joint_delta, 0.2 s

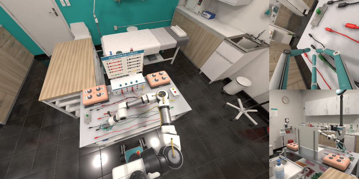R joints 95 24 -106 111 -92 25 -8, 396 233 45, -2 77 -64, 1 -64 -77, 20, tips 0 -22 199, 12 7 200, -12 7 200. Torso joints 257. Base. Camera 151 -24 968, 53 -15 -84, -27 -96 0

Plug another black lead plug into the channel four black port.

R500496500497497500504499t500500500i499500500m499500500
